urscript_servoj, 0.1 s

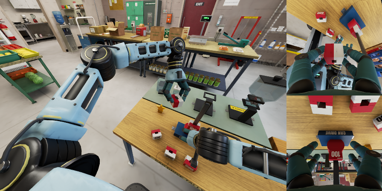R joints 90 33 -100 129 51 -85 8, 429 -54 886, 53 2 -85, -4 100 0, 77, tips 18 -47 131, 19 46 131, -19 46 131, -19 -47 131. L joints 112 25 -108 67 -37 96 -9, 484 83 1041, -40 -34 -85, 66 -75 0, 36, tips 18 25 130, 19 -27 131, -19 -26 131, -19 26 130. Torso joints 636. Base. Camera 126 44 1345, 64 39 -66, 52 -86 0
servoj([1.5697, 0.5745, -1.7486, 2.2525, 0.8963, -1.4921, 0.1394]) # right
rq_move(79) # right
set_thumb([0.018, -0.047, 0.131]) # right
set_index([0.019, 0.046, 0.131]) # right
set_middle([-0.019, 0.046, 0.131]) # right
set_ring([-0.019, -0.047, 0.131]) # right
servoj([1.9632, 0.4364, -1.8889, 1.1618, -0.6460, 1.6771, -0.1497]) # left
rq_move(174) # left
set_thumb([0.018, 0.025, 0.130]) # left
set_index([0.019, -0.027, 0.131]) # left
set_middle([-0.019, -0.026, 0.131]) # left
set_ring([-0.019, 0.026, 0.130]) # left
set_torso([0.636])
set_base([0.000, 0.000, 0.0000])

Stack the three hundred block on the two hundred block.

servoj([1.5337, 0.4316, -1.7227, 2.1904, 0.9226, -1.6555, 0.3693]) # right
rq_move(78) # right
set_index([0.019, 0.047, 0.131]) # right
set_middle([-0.019, 0.047, 0.131]) # right
servoj([2.0025, 0.4266, -1.8825, 1.1806, -0.6047, 1.5757, 0.0703]) # left
rq_move(207) # left
set_thumb([0.018, 0.009, 0.125]) # left
set_index([0.019, -0.001, 0.121]) # left
set_middle([-0.019, 0.000, 0.121]) # left
set_ring([-0.019, 0.000, 0.121]) # left
